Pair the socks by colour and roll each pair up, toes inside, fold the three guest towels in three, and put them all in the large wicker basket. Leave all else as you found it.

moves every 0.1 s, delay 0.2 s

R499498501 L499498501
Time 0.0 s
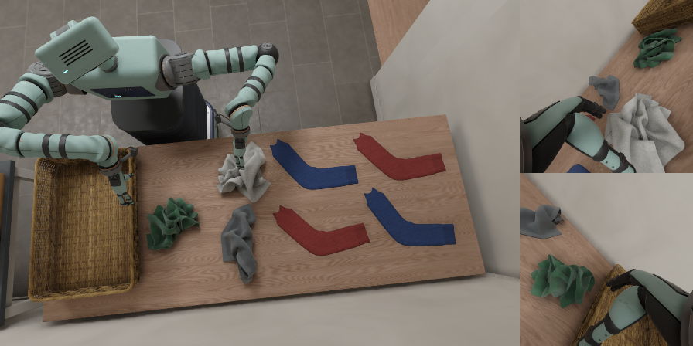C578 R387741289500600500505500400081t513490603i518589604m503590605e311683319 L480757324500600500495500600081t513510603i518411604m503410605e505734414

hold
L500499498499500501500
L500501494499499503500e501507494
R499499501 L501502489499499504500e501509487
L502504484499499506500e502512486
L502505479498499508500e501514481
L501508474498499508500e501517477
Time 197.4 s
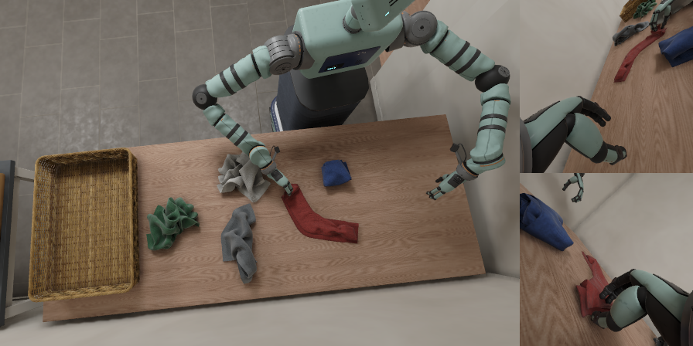C578 R527790296532587461555450433021t513523604i518556605m503558605e448738374 L659757294500600500561500580046t513490605i518431606m503431606e695719381

R500499501
Rt500506499i500496499m500498500
R500499501500500501500t500502500i500498500m500496500
R500500501t500503500i500498500m500499500
R500500501501500501500t501507498i499495499m500498499
Rt501514495i499490497m500496498
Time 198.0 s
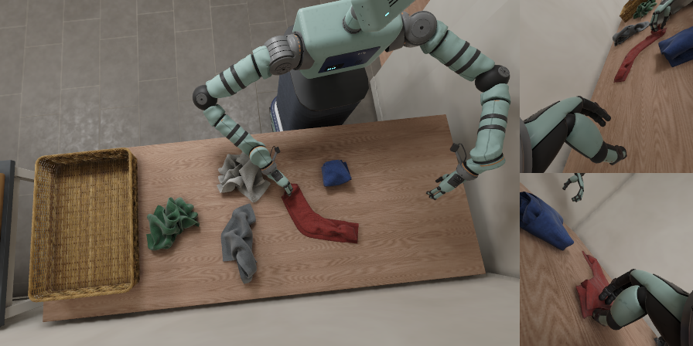C578 R527790296531587461555450433015t513527604i518553605m503555605e448738374 L659757294500600500561500580046t513490605i518431606m503431606e695719381

R500500501t501513496
R500500501501500500500i500494498m500496499
hold
R500499501501500501500t500507498i500494498m500497500
hold
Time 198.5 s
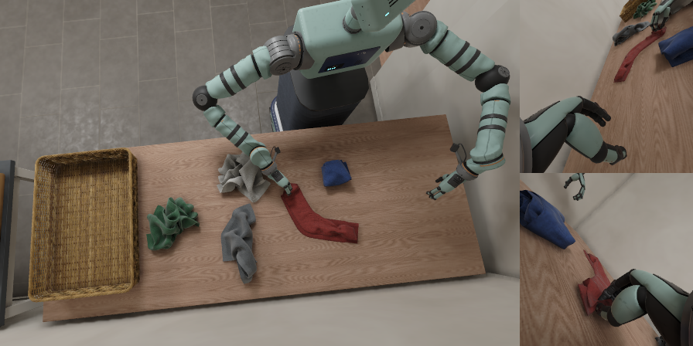C578 R527791296530588463555452432001t514535602i517547604m503551603e449736373 L659757294500600500561500580046t513490605i518431606m503431606e695719381

Rt500508497i500493498
Ri500492498m500497499
hold
Rt501509497i499492497m501497499
Ri499492497
Rm500497499
Rm500496499
Rt501510496
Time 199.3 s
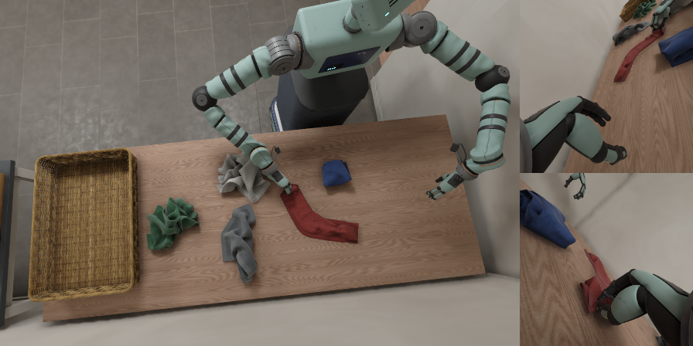C578 R527791296530588464556453432000t513535603i517547605m504549604e449736372 L659757294500600500561500580046t513490605i518431606m503431606e695719381

Ri499491497
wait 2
R501497502502501502500i500491496m500496499
R501494504505502504500t501511496
R500492506508503506500
R499492508510505507500
R499493509511505508500i499490496
R499495510512505508500
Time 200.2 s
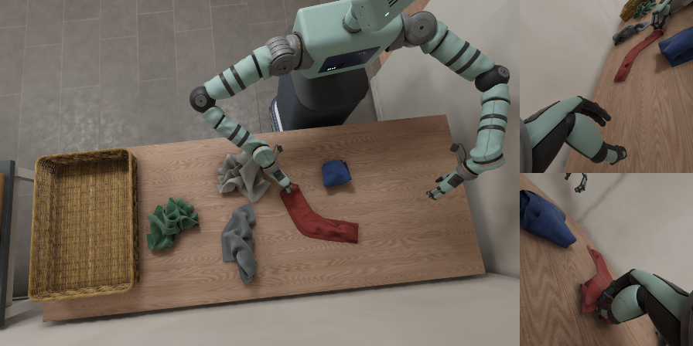C578 R527789298520594472555466424000t514536603i518547605m503548605e449726366 L659757294500600500561500580046t513490605i518431606m503431606e695719381

R499496511512506508500
R499497512511506507500
R499497510511505507500m500496498e506489488
R500497507512504507500
R501497503513503507500
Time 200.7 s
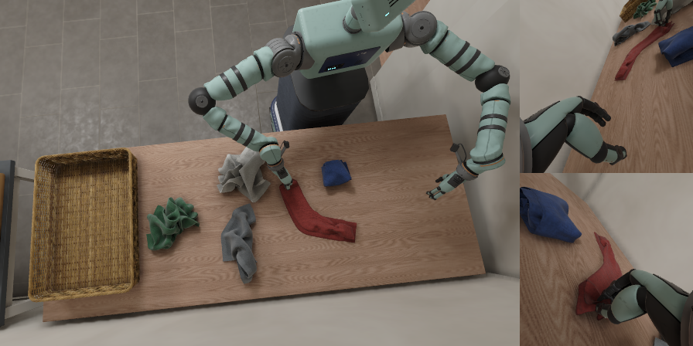C578 R525788304504600492550491414000t513535603i517547605m503548604e451717360 L659757294500600500561500580046t513490605i518431606m503431606e695718381

R501497500513503507500t501512495
R502496497512502507500
R503495496513501506500
R504495495513502506500
R504495494513502506500
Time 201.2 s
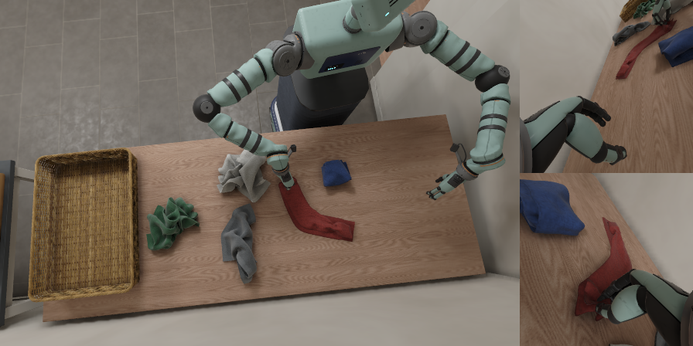C578 R526787304491598517545519413000t513535603i517546605m503547604e457715351 L659757294500600500561500580046t513490605i518431606m503431606e695718381

R504495494513501507500
R504495494513501507500
R505496493513501506500
R505497493513501506500
R504498493513501506500
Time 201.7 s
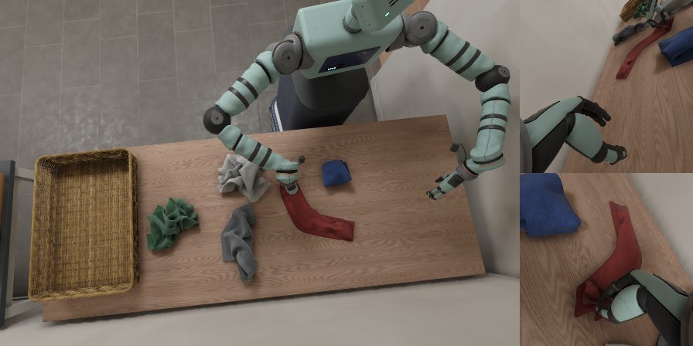C578 R528785301480589541539545420000t513535603i517546605m503547604e466716341 L659757294500600500561500580046t513490605i518431606m503431606e695718381

R504499493513500506500
R504500493513500506500
R503502493512501507500
R504503492512501507500
R504503492513501506500
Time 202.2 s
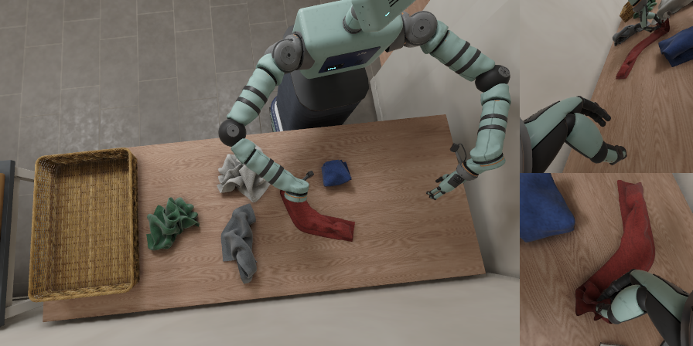C578 R530785297471573562531569434000t513535603i517546605m503547604e480718331 L659757294500600500561500580046t513490605i518431606m503431606e695718381

R504504492513500506500
R504505492511500506500
R503504494509500504500
R501503496506500503500
R501500499503500502500
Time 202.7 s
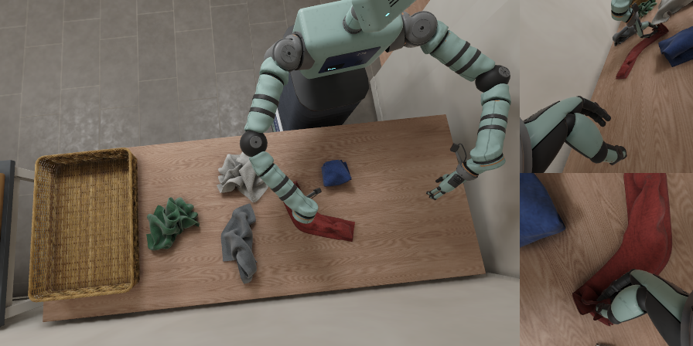C578 R532787293465553577522585452000t513535603i517546605m503547604e497722325 L659757294500600500561500580046t513490605i518431606m503431606e695718381

R500499501
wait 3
Rt501511496i500491497
Rt501509496i500492497m501498499
R500497501499500500500t500506498i500495498m500499500
R500497501498500499500t500498500i499500500m500502501
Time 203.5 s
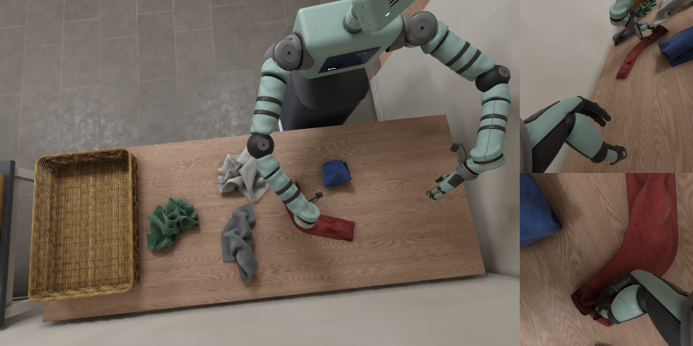C578 R532788292464550579521587454000t513535603i518546605m503547604e500723324 L659757294500600500561500580046t513490605i518431606m503431606e695718381

R500496500t499492501i500506500m500506501
R500496500498499499500i500505500m500504501
R501495498496499498500t499491501i500507500m500505500
R502494495494500497500t500496501i500504501
R503492492491500496500t500497500i500503500m500503500
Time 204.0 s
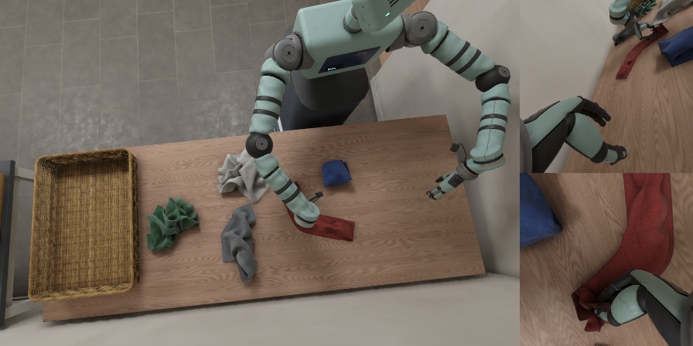C578 R532787291464553577523585452010t513529604i518550605m503551605e498721324 L659757294500600500561500580046t513490605i518431606m503431606e695718381

R504490492488500495500t500497500i500502500m500503500
R503489496487500494500i500502500
R500490500487500494500t500497500i500503500m500502500
R498489503487500494500m500502500
R497488505488500494500t500497500i500503500m500503500
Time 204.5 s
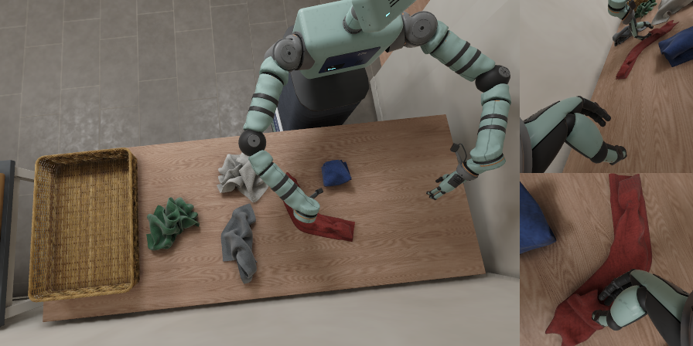C578 R534783287470571564530571436019t512523604i518555605m503555605e489718327 L659757294500600500561500580046t513490605i518431606m503431606e695718381

R497488505487501494500
R498489506487501493500t500497500i500503500m500503500
R498490507487500493500
R497491506487500494500t501497500i500502500m500502500
R496494507487500494500i500502500
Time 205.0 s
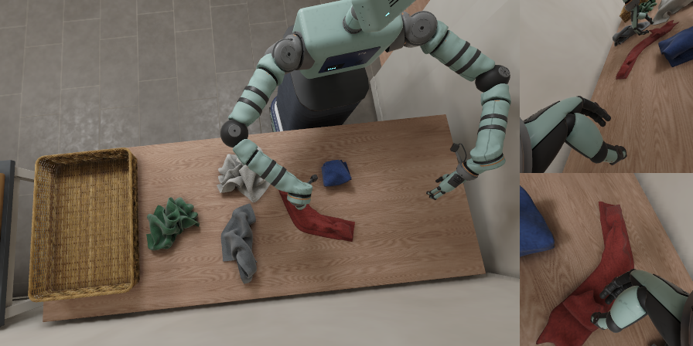C578 R534778289480588544537548420026t512520604i518559605m503559605e474715334 L659757294500600500561500580046t513490605i518431606m503431606e695718381

R496497508487500494500t500498500i500502500m500502500
R496498510487500494500
R495498512487500494500t500498500i500501500m500502500
R494499513487500494500i500501500
R493500515488500494500i500501500
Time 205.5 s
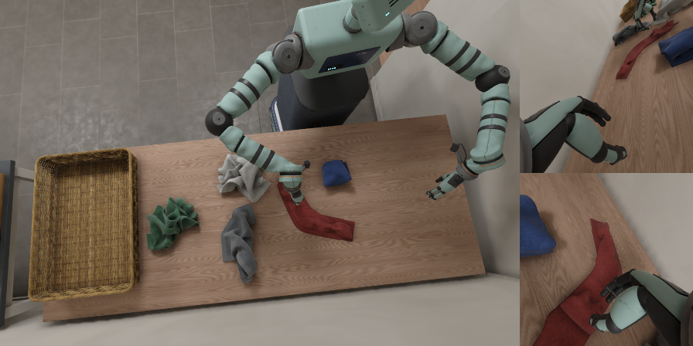C578 R532776292490598520541522411031t513518604i518562605m503562605e463713344 L659757294500600500561500580046t513490605i518431606m503431606e695718381

R492499517487500494500
R492500518487500494500t500499500i500501500m500501500
R491501519487500494500
R491501520487500494500
R493500517490500495500
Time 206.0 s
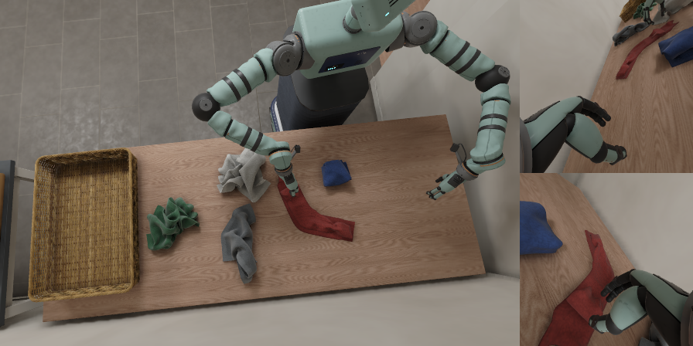C578 R528777300502600495542494409034t513516604i518563605m503563605e453711357 L659757294500600500561500580046t513490605i518431606m503431606e695718381

R495500512493500497500
R497500507496500498500
hold
hold
hold
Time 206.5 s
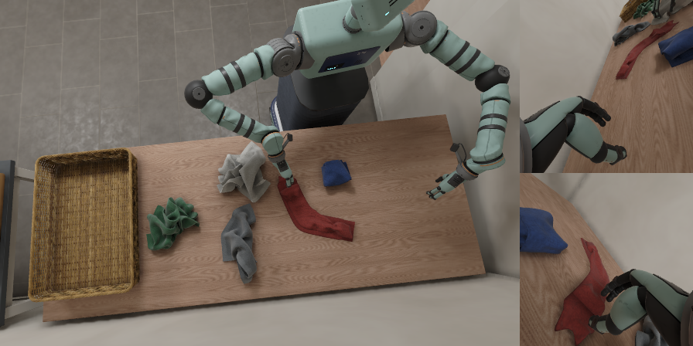C578 R525778306509598481541478411035t513516604i518563605m503563605e449710364 L659757294500600500561500580046t513490605i518431606m503431606e695718381

hold
R501502500502499501500t500499500i500501500m500501500
R501505500505499503500t500497500i500503500m500503500
R502508500507499504500
R502512499507499504500t500497500
R502512499506499503500
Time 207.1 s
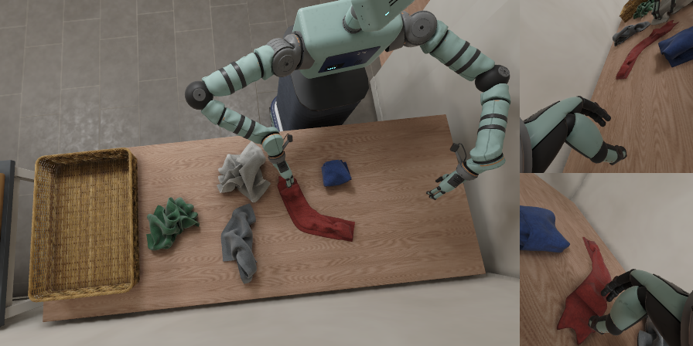C578 R526780306507599486542484411038t513514604i518565605m503565605e450712361 L659757294500600500561500580046t513490605i518431606m503431606e695718381

R501511500505499502500
R500511500504500502500
R500511500503500502500
R501509500502500501500
R501506499
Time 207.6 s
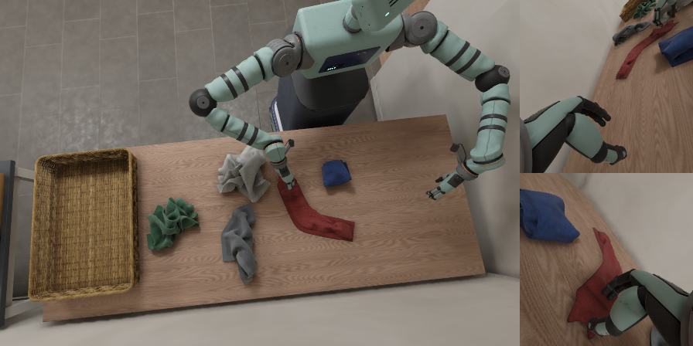C578 R526787305502600496544496410041t512512604i518566605m503566605e453716357 L659757294500600500561500580046t513490605i518431606m503431606e695718381

R501503498
R501501497500500500500
R502500497
R502499498
hold
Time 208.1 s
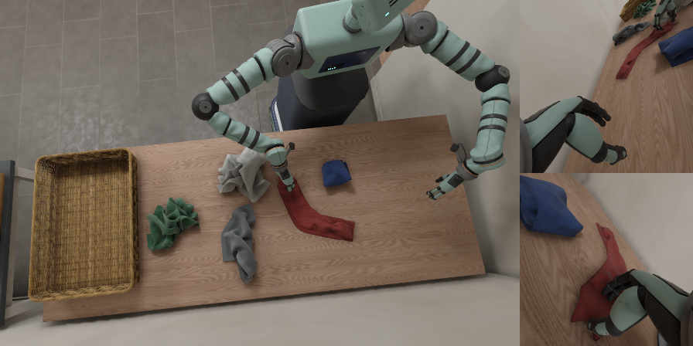C578 R527790304501600498544497410041t512512604i518566605m503566605e454719356 L659757294500600500561500580046t513490605i518431606m503431606e695718381

hold
hold
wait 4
R500500501
R500502501
R500503501
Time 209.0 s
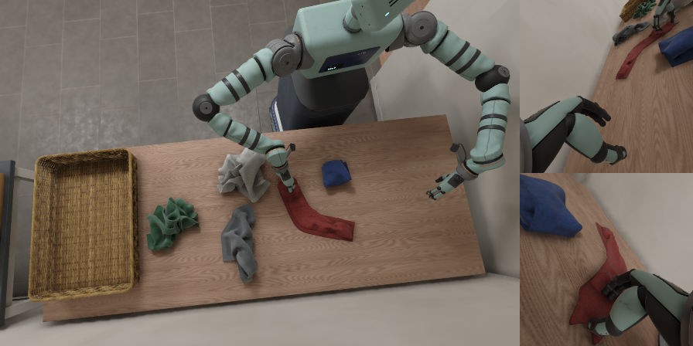C578 R527791303501600498544497410041t512512604i518566605m503566605e454719356 L659757294500600500561500580046t513490605i518431606m503431606e695718381

R500503500
hold
hold
R500501501i500501500
Rm501501501
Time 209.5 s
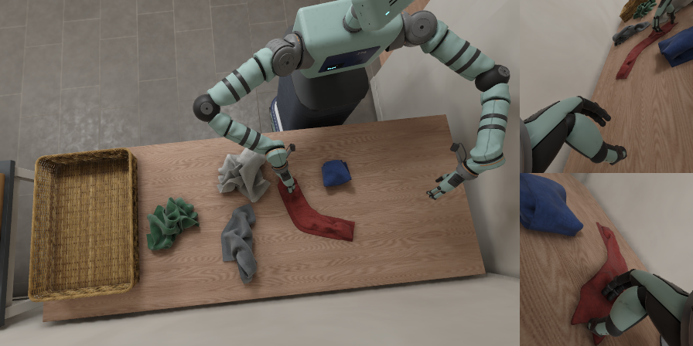C578 R527792303501600497544497410041t512512604i518565605m503566605e454720355 L659757294500600500561500580046t513490605i518431606m503431606e695718381

R500502501
Rt500501500i500501501
Rt500503500i500499500m500500501
Rt501509499i500495500m500498500
Rt500501500i500499500m499500500
Rt501507500i500495500m500498500
R499501502t500499500i500499500
Rt500505499i500497500
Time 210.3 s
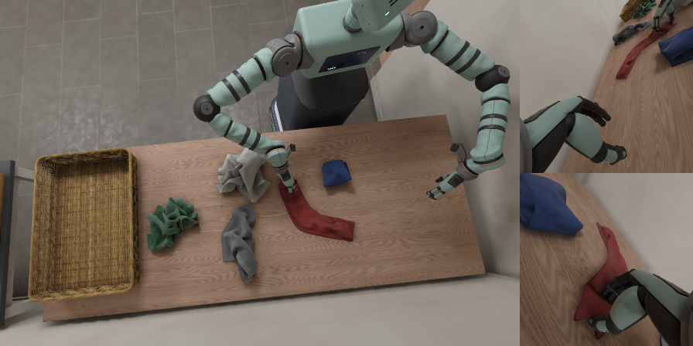C578 R527792303501600497544496410033t513518604i518563605m503564605e454720355 L659757294500600500561500580046t513490605i518431606m503431606e695719381

Rt500510498i500493499m500496500
Rt500499500i500500501m500500501
R500501501t500505500i500496500m500498500
R500501501t501511498i500492498m500495499
Rt501512497
Rt500506499i500495499
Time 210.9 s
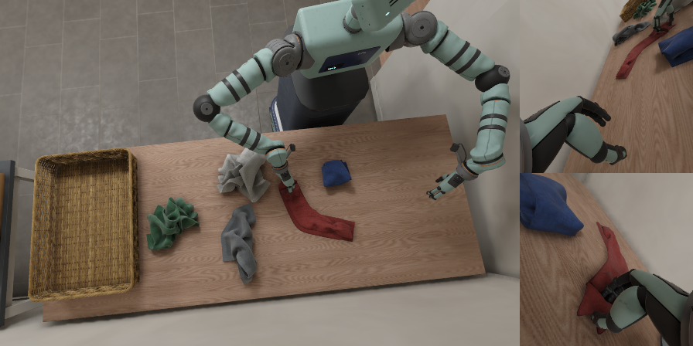C578 R527792303501600497544497410025t513523604i518559605m503562605e454720355 L659757294500600500561500580046t513490605i518431606m503431606e695718381

R499501501
Rt499496502i500501501m500499501
R499501502t500502500i500498500m500497501
hold
Rt501509497i500493498m500495499
hold
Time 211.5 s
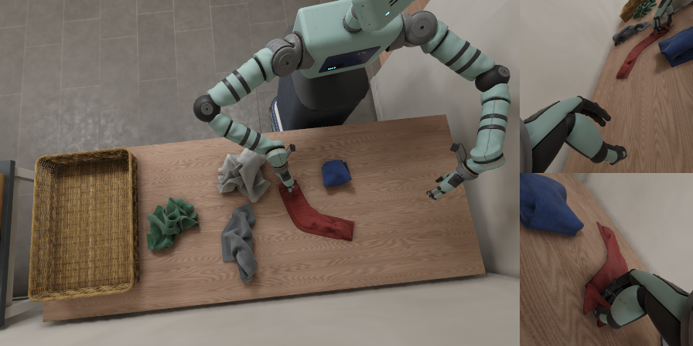C578 R527792303501600497544497410011t513531603i518553604m504557604e454720355 L659757294500600500561500580046t513490605i518431606m503431606e695718381

Rt501510496i499492498m500495499
Rt501508497m500496500
R500501501t501508497i499493498
R500502501t501509497i500492498m500497500
Rt501510496m500497500
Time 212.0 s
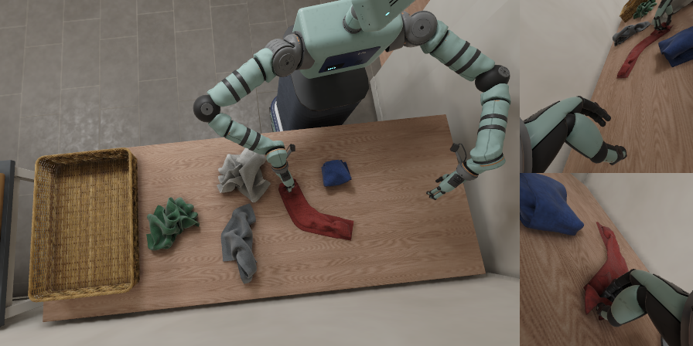C578 R527792303501600497544497410001t513536601i517549603m503551603e454720355 L659757294500600500561500580046t513490605i518431606m503431606e695718381

hold
Rt501511495i500491497m500496499
hold
R499502502t501512495
hold
Ri499491497
hold
Rm500496499
hold
Ri500490496
Rt501513495
hold
R500501501502501501500
R500498500505502502500
R500494498508502504500
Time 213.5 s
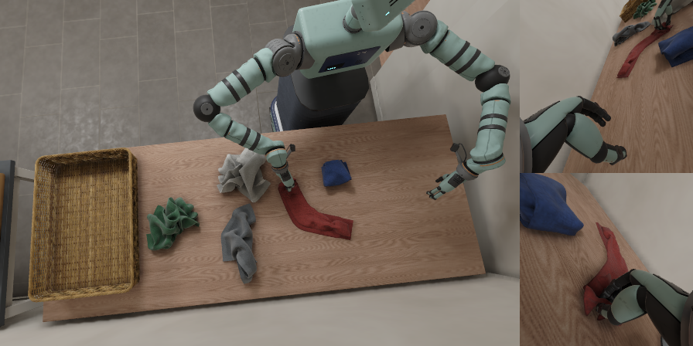C578 R527792303501600497544497410000t513536602i518548604m503549604e454720355 L659757294500600500561500580046t513490605i518431606m503431606e695718381

R501491496511502505500
R502489495513502506500i498490496m501496499
R502490495513501506500t501513494
R503491493513500506500
R504492492513500506500i499489496
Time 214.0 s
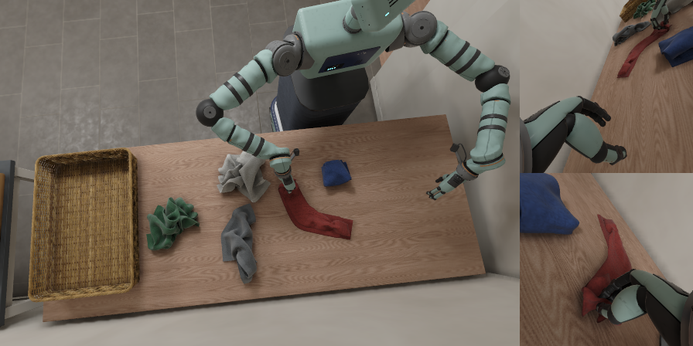C578 R527789301493598516540518410000t513536602i518548604m504548604e460717348 L659757294500600500561500580046t513490605i518431606m503431606e695718381

R504494492513500506500
R504495492513500506500i500489496
R505497492513500506500t502514494
R505498492513500505500i500489496
R504500492513500505500m500496499
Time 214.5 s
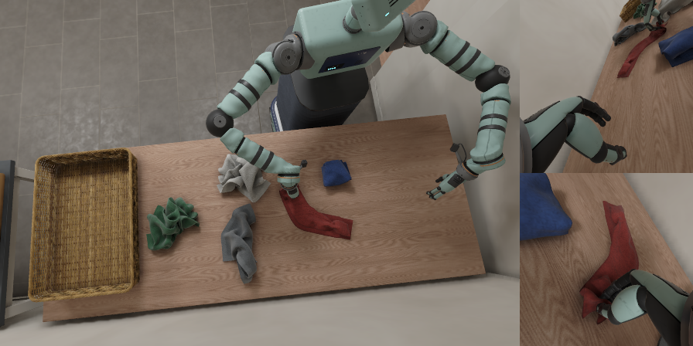C578 R529786297482590540536544418000t513536602i517548604m504548604e470717338 L659757294500600500561500580046t513490605i518431606m503431606e695718381

R504500491513500506500
R504501491513500506500
R504501492512500506500t502515493i499489495
R504502492512500506500m500496498
R503504492512500506500
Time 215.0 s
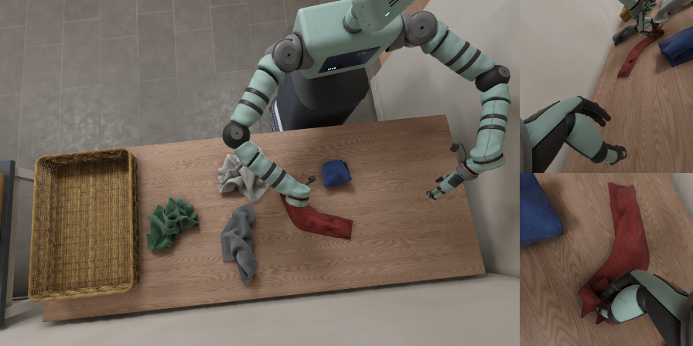C578 R531786293473574562530567433000t513536603i518547605m504547604e484719329 L659757294500600500561500580046t513490605i518431606m503431606e695718381

R503506494511500505500
R502505496508500504500
R501503499504500502500
R500501501501500501500
hold
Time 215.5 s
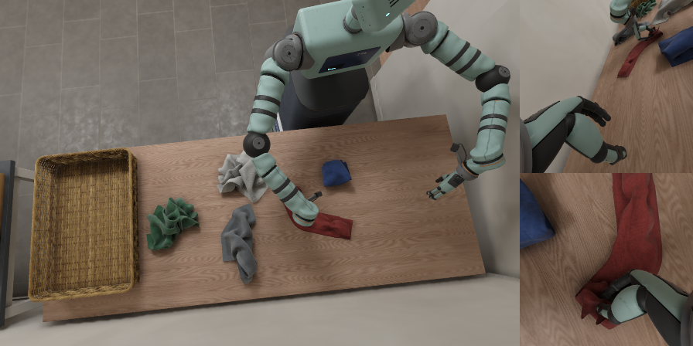C578 R533788289467557575523582448000t513535603i517547604m504546604e498723324 L659757294500600500561500580046t513490605i518431606m503431606e695718381

hold
hold
hold
R499499501
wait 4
Rt502514494i500490496m500498499
Rt502513495i500491497
R499499500t501508497i500494498m500499500
R500498500499500499500t500499500i499500500m500503501
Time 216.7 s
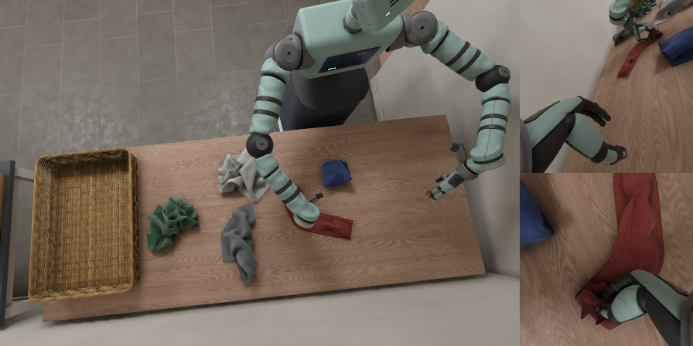C578 R533788289466557575523582448000t513535603i518547604m504546604e499723324 L659757294500600500561500580046t513490605i518431606m503431606e695718381

R500496500498500499500t500492501i500505500m500506501
R499495499497500499500i500504501
R501495497496500498500t500490502i500507501m500508502
R502494495495500497500t500495501i500504501
R503493493492500496500t500496500i500503500m499507501
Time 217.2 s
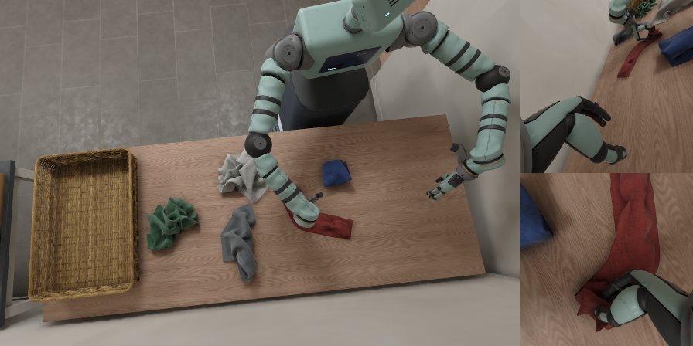C578 R534787288468561573524580445011t513528604i518551605m504551605e497722324 L659757294500600500561500580046t513490605i518431606m503431606e695718381

R504492491490500496500
R502491495489500495500t500498500i500502500m500503500
R499490501488500495500t500498500i500503500
R498488504487500494500t500498500
R498487504487501494500t500497500i500503500
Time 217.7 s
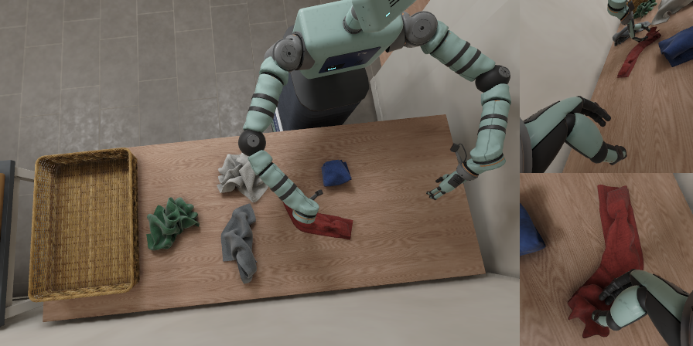C578 R535784284473575560531566431020t513523604i518555605m503558606e490719327 L659757294500600500561500580046t513490605i518431606m503431606e695718381

R498487505487501494500t500497500m500501500
R497487506487500494500i500502500m500502500
R497489507486500494500t500497500i500503500m500503500
R497491507487500494500i500502500
R497494508488500494500t500497500i500502500
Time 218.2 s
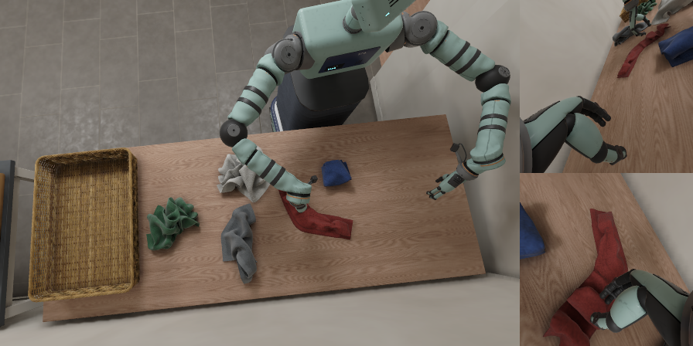C578 R534778286483591538536541417026t513520604i518559605m504559606e475715334 L659757294500600500561500580046t513490605i518431606m503431606e695718381

R496497509488500494500i500502500m500502500
R495498512488500494500t500498500
R493499515488500495500t500498500i500502500m500502500
R492499519489500495500
R491499521489500495500t500498500i500502500m500502500
